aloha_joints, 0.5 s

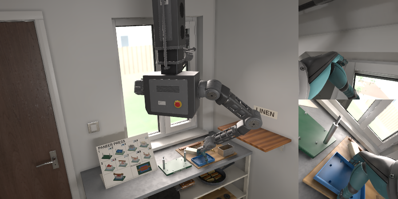R joints 26 51 -100 106 -25 -35 66, 252 -145 30, 10 -10 -99, 64 77 -1, 95, tips 15 -11 123, 21 99 125, 4 100 126, -13 100 122. L joints 72 -1 -44 112 -75 -90 53, 463 116 970, 85 52 13, 36 -36 -86, 96, tips 15 12 123, 21 -106 124, 4 -106 125, -13 -107 122. Torso joints 629. Base. Camera -1213 -425 982, 86 42 -28, 42 -90 -7
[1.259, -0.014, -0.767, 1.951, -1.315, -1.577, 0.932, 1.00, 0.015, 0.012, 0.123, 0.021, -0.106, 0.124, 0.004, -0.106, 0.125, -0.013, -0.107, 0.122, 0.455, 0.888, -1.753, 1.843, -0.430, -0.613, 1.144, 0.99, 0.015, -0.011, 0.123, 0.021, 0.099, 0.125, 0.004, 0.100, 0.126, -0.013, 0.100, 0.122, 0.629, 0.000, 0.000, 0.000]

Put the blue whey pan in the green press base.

[1.259, -0.014, -0.767, 1.951, -1.315, -1.577, 0.932, 1.00, 0.015, 0.012, 0.123, 0.021, -0.106, 0.124, 0.004, -0.106, 0.125, -0.013, -0.107, 0.122, 0.486, 0.944, -1.758, 1.954, -0.373, -0.653, 1.089, 0.84, 0.015, 0.016, 0.126, 0.020, 0.082, 0.127, 0.004, 0.092, 0.126, -0.012, 0.095, 0.122, 0.629, 0.000, 0.000, 0.000]
